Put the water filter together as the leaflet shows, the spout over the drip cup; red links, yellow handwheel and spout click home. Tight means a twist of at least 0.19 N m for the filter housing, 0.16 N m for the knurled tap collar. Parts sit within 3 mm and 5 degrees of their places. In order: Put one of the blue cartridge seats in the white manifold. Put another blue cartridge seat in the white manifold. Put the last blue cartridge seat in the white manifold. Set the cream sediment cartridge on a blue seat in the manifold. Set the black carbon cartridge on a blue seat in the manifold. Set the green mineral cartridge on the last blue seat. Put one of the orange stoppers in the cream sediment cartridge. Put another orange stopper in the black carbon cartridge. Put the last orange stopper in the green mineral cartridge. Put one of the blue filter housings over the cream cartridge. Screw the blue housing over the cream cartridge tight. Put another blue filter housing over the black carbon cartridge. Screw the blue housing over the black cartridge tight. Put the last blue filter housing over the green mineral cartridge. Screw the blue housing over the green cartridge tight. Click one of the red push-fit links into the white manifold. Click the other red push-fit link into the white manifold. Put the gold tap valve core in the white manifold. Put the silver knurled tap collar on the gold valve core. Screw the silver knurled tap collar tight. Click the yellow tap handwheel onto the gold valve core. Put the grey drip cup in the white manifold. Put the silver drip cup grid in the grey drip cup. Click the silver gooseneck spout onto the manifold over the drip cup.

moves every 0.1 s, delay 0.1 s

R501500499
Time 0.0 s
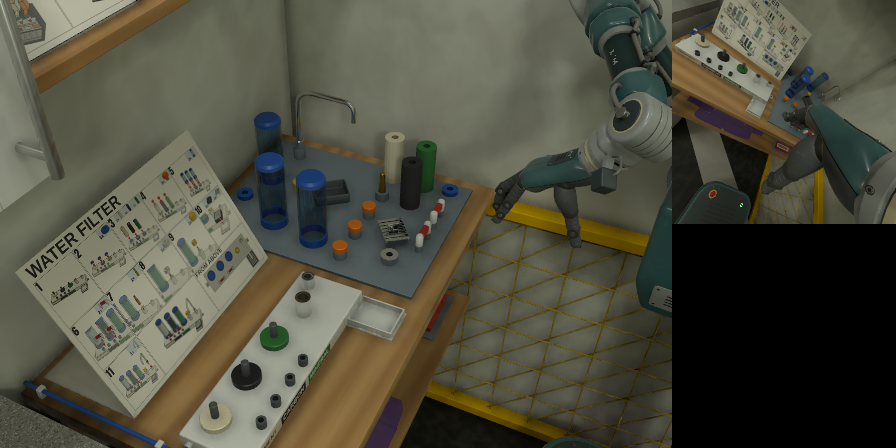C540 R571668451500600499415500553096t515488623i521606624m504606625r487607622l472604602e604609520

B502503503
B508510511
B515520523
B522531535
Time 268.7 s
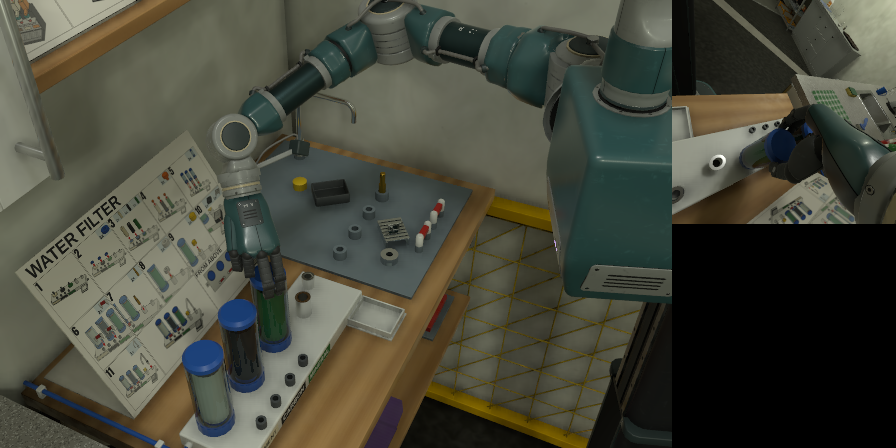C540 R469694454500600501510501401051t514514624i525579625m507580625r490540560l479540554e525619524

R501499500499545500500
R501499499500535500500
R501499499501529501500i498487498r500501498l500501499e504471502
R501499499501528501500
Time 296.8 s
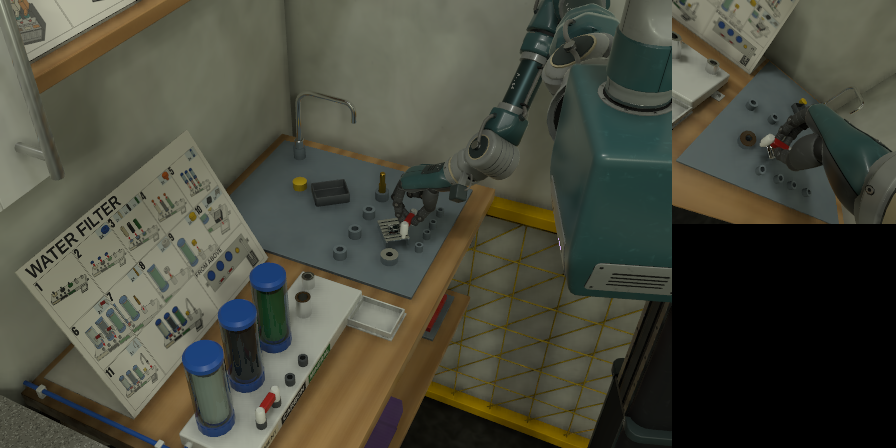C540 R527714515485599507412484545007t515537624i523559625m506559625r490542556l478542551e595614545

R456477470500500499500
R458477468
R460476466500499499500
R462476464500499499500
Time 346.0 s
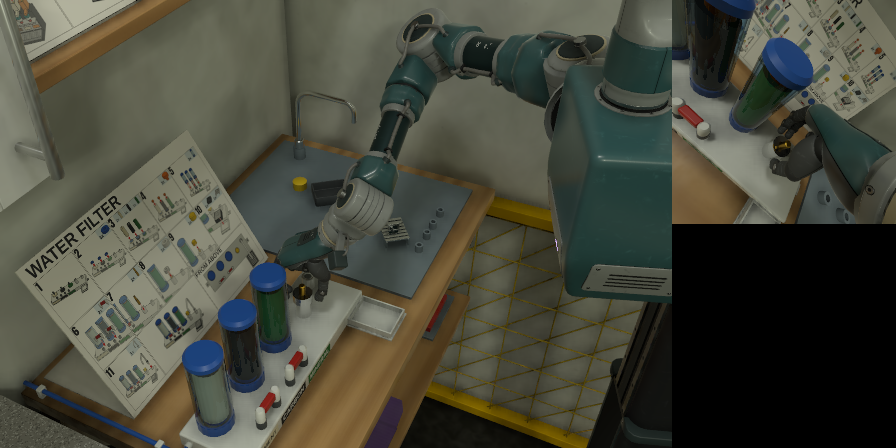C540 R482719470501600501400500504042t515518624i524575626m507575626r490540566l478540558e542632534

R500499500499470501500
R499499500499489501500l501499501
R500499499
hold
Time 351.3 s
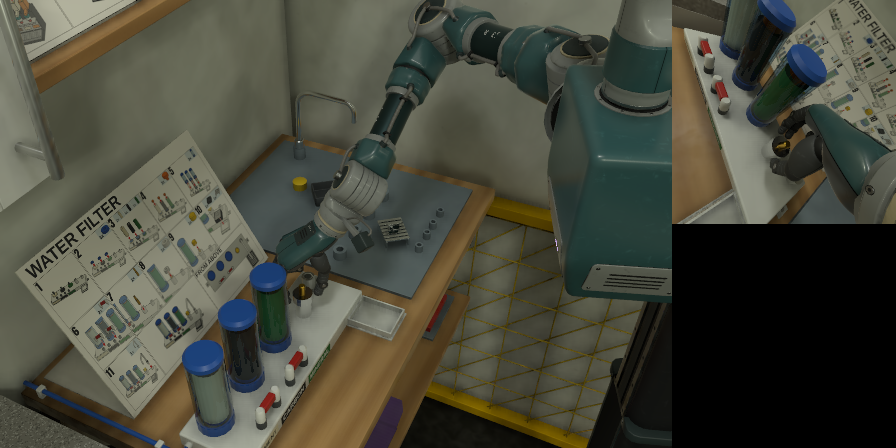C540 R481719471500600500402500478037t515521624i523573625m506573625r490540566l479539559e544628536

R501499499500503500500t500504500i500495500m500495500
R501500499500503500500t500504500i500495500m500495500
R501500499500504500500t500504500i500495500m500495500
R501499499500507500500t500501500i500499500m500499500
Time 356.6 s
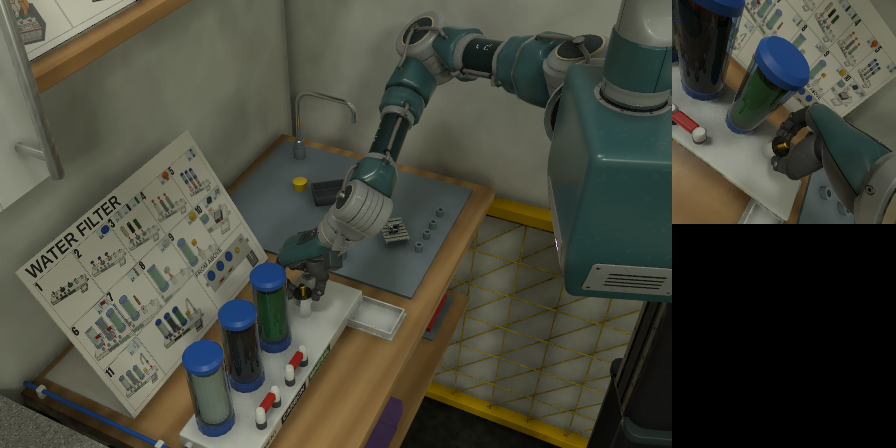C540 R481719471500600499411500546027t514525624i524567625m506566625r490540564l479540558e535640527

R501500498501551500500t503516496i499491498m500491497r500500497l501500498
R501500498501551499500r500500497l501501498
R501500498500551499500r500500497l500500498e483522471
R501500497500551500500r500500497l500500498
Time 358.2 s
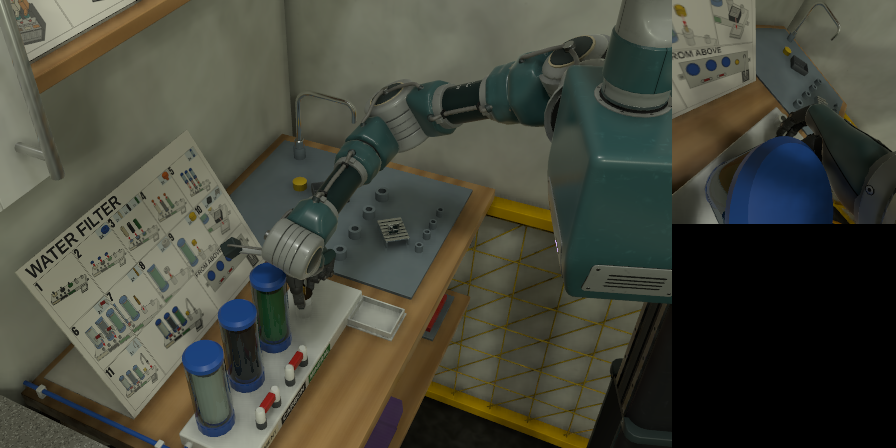C540 R482720470500600500513500599032t514523624i525570625m506569625r491540558l478541553e524654509

R500499500500473500500i499506500m500508500r499500503l501498502
R500499500500458500500t501498501r499499504l501498503
R501499500500450500500i499501500m500501500l500498503e512477526
R502499500500449500500r500500502l500500502
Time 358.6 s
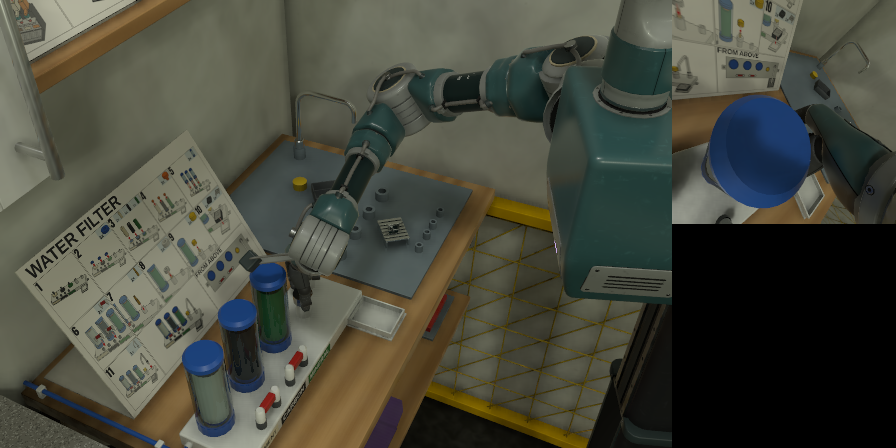C540 R481720470500600500469500595042t514519624i524575625m506576625r490539561l479539555e526650514

R501499499500449500500r500500502l500500502e520474530
R501500499500449501500r500500502
R500499499500449501500r500500502l500500502e527474529
R501499500500448500500
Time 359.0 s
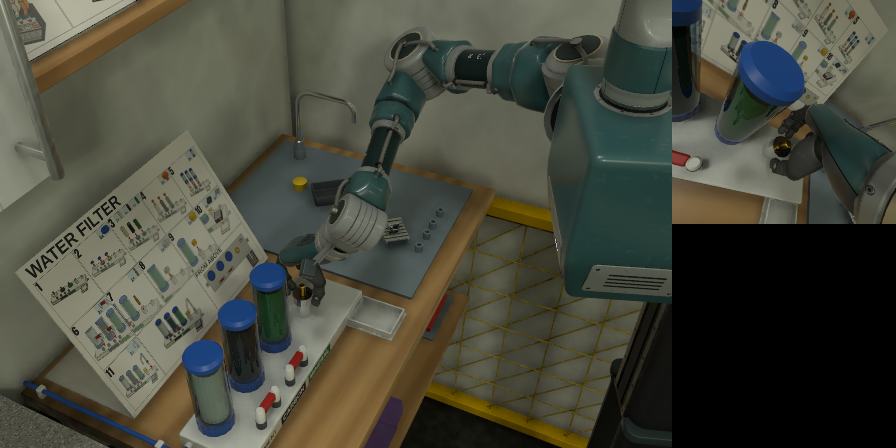C540 R481720470500600501409500541041t515519625i523575625m506575625r490539564l479538558e536638529

R500499500499448500500r500501501e526472523
R501499500499452501500r500501501l500501501
R500499500499470501500
R500499499r500500501
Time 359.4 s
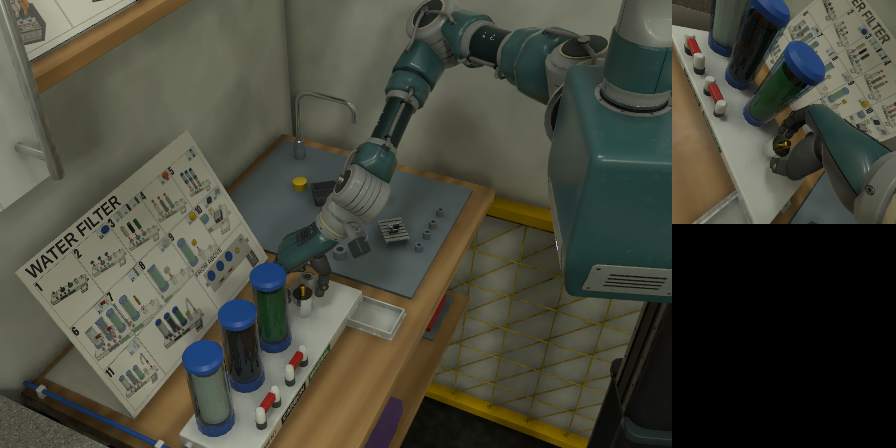C540 R482720471500600501402500478041t515519625i523575625m506575625r490540566l478539559e544628536

hold
hold
Rt500504500i500497500m500497500
R500500500500502500500t500506500i500495500m500495500
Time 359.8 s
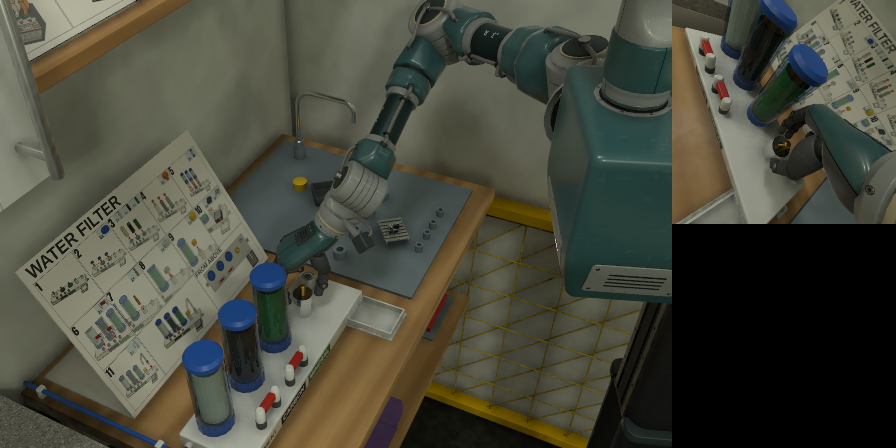C540 R481719470500600500403500477041t515519625i523575625m506575625r490540566l478539560e544628536

R500500500500503500500t500506500i500495500m500495500
R500500499500503500500t500505500i500495500m500495500
R501499498500503500500t500500499i500495500m500495500
R501499498500504500500i500499500m500495500
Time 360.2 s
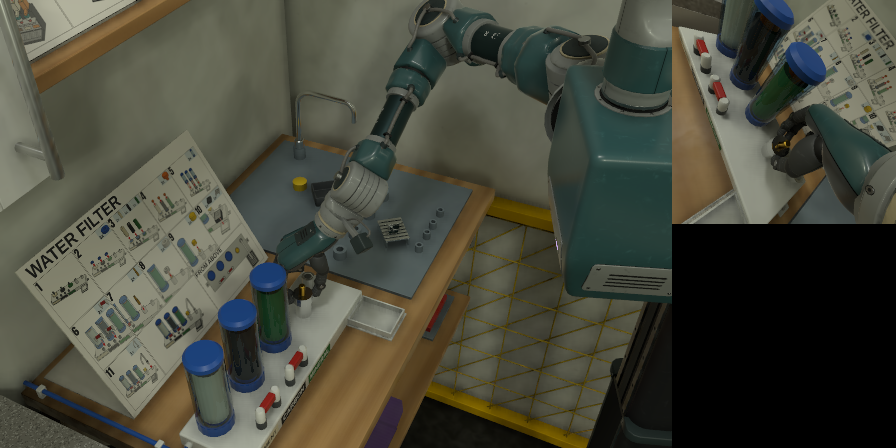C540 R481720471500600500402500482030t515523625i523569626m506568625r490540566l478539560e544629536

R501500499500507500500t501504499i500499499m500500499
R501500499500513500500t501511499i500496499m500498499r500500499l501500499
R502499499500527500500t502517497i499493499m500495498r500500497l501500497e490511492
R501499498501541500500t502514497i499493499
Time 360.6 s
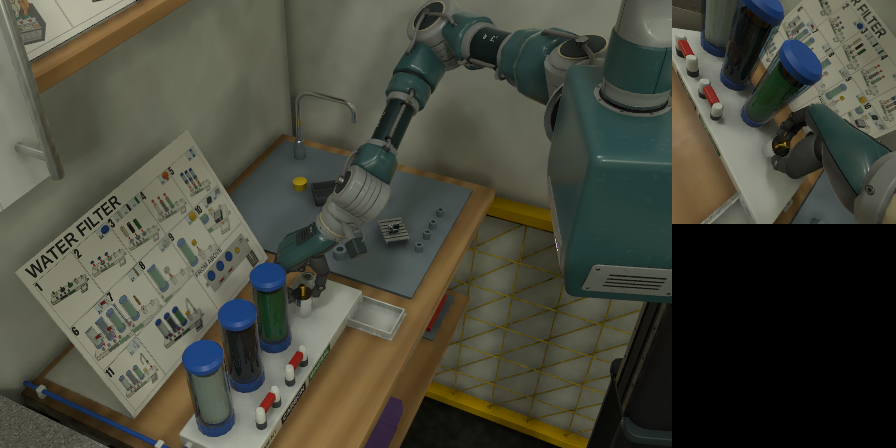C540 R482719471500600500400500503027t514526624i524569626m506567625r490540565l479539558e542632534

R500500497501549500500t503514497i499492498m500494498r500500497l501500497
R500500497500551500500t504516496i499491498m500494498r500500497e473525474
R500500497500551500500t505518495i499491497r500500497l500500498
R500500497501551500500r500500497l500500498
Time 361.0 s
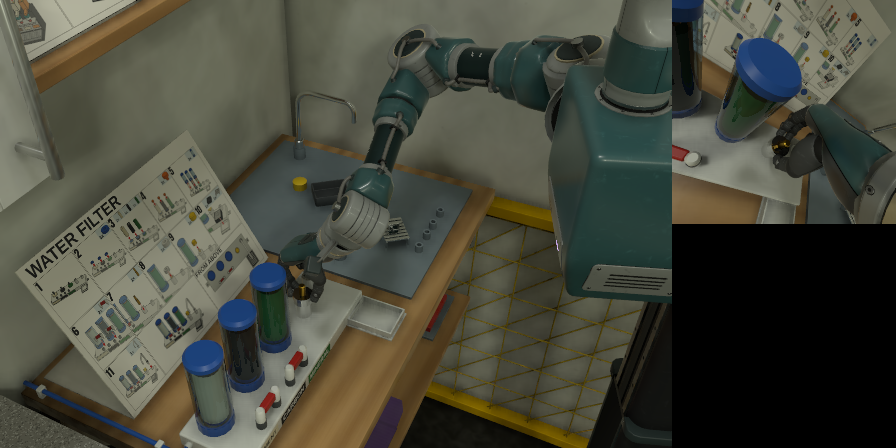C540 R482719471500600499421500561026t512526624i524567625m506566625r490540561l479540556e535640527

R500500498501551500500t506518495r500500497l500500498e479524470
R500500498500551500500m499493498l500501498
R499499498500551500500
R499499498500548499500t507517496i498491498r500501498l500501498e490518476
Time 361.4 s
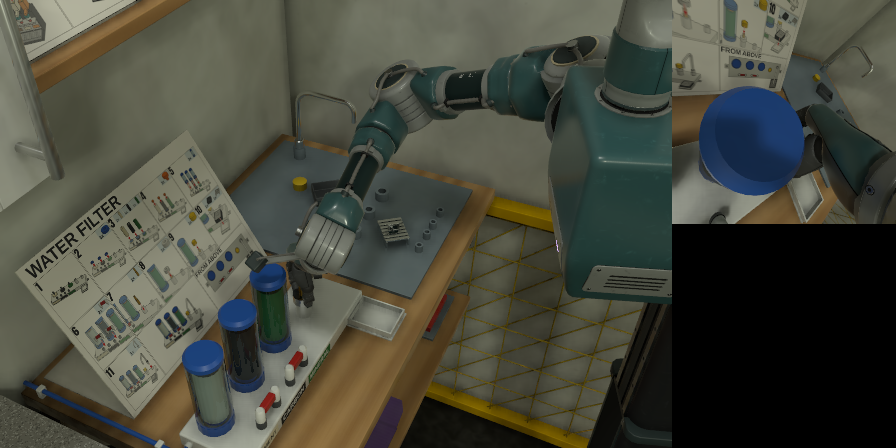C540 R482720470499600500482500598025t512527624i524568625m506566625r491540558l479540553e527650515

R500499498500531499500
R500499498500512500500
Rr499502499l500501499
R499500499
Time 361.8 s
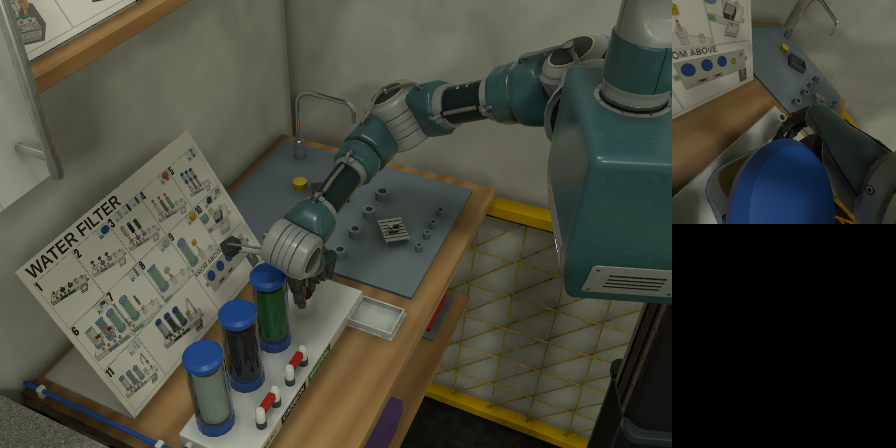C540 R482720470500600500519500598025t514527624i524568625m505566625r490541556l478541551e524655509

Rt504513497i499492498m500495498r500501500
R499500499500499500500t501504499i500497499m500498499r500499500
R499500499500498500500t500499500i500501500m500501500l500499501
R499499499500497500500t500499500i500501500m500502500r500499500
R499499499500497501500t500499500i500502500m500502500
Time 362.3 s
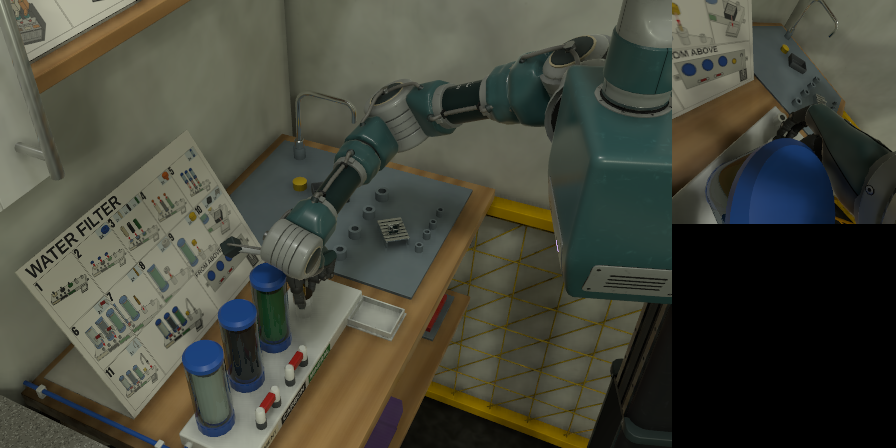C540 R482720470500600500517500598028t514525625i524570625m505567625r490541556l478541551e524655509

R500500499500494501500t501498500i500502500m500502500
R501500499500487500500t501494500i500505500m500505500r500500502l501500501
R501499499500470500500t501494500i500505500m501507500r500500504l501498503
R500499499500454500500i500502500r500501505l501499505e508479523
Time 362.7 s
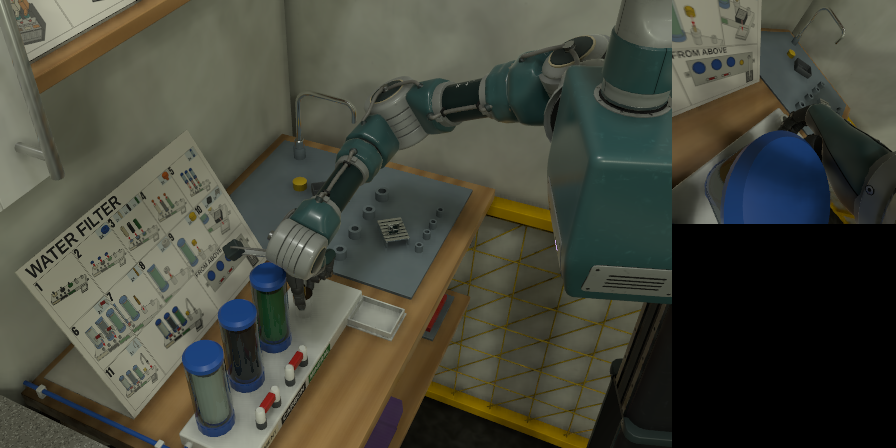C540 R482720470500600500507500600034t514523625i524572625m505570625r490541557l478541552e525654510

R501499500500446500500m501502500r500500505
R501499500500444500500r500499504l500500502e518471532
R502500499500444500500r500499503l500500502
R501500499500444501500
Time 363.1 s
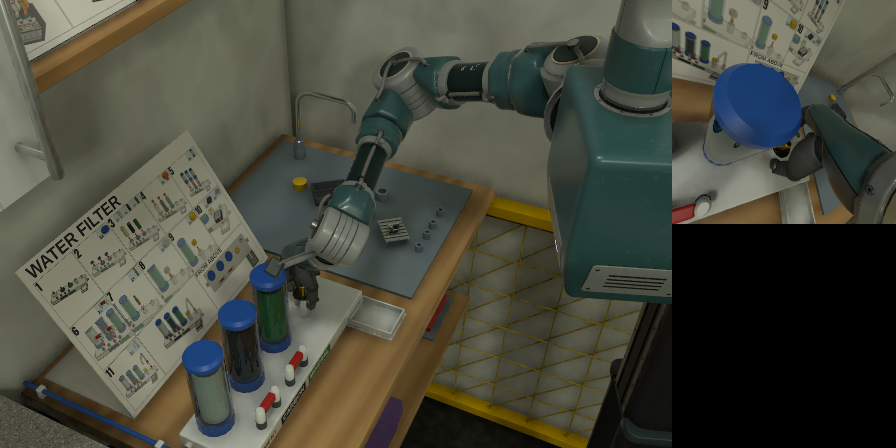C540 R481719470500600500431500573042t515518625i524575625m506575625r490540564l479539557e532641524

R501500499499444501500r500500502l500500502e530471530
R500499499499444501500t500501500
R500499499499444500500l500500501
R501499500499448500500e514472513
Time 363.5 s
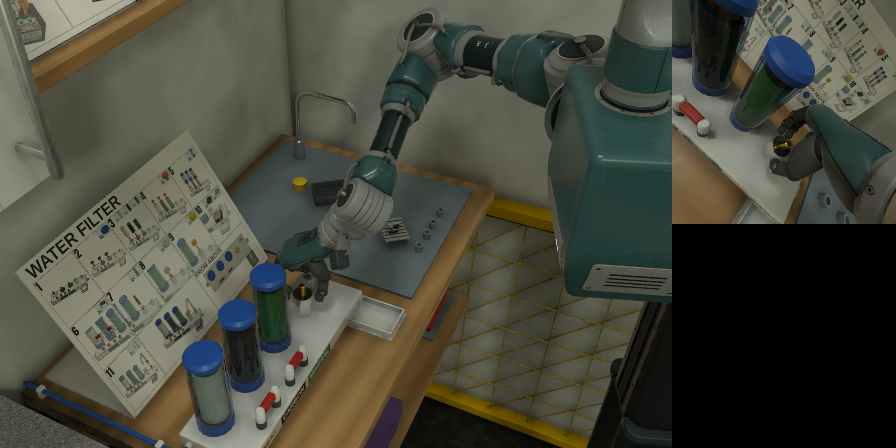C540 R481720470500600501401500510042t515518625i524575625m506575625r490540566l478539559e541633533

R500498500499467501500
R499498500499487501500
hold
hold
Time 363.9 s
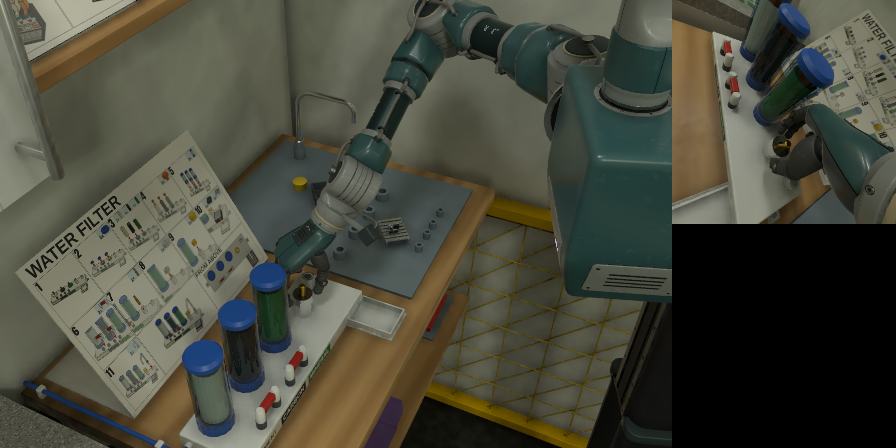C540 R481720471500600501408500460041t515519625i524575625m506575625r490540566l478539559e544625536

R500500499500502500500t500503500i500497500m500498500
R500500499500503500500t500505500i500495500m500495500
R501500498500503500500t500505500i500495500
R501499499500503500500t500505500i500495500m500495500
